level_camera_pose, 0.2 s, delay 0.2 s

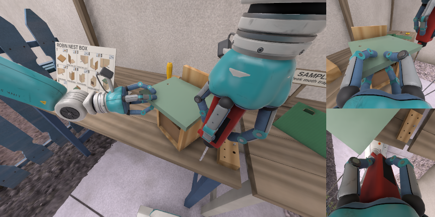R 101 157 125, 0 100 1, 66 1 -75, 34, tips 0 -25 122, 22 0 122, 0 23 122, -26 0 122. L -30 197 265, 99 1 16, 12 -70 -70, 17, tips 0 18 122, 19 0 122, 0 -13 123, -13 0 122. Base. Head 12 42. Camera 1244, 0 67 74, 100 0 0
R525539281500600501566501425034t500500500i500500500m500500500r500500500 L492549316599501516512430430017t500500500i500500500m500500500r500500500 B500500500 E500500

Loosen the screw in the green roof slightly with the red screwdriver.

R524539283500600501566501425019t500539469i453500452m503452451r550500450 L493549316599500515511430430002t500465469i454500447m500544441r543500443
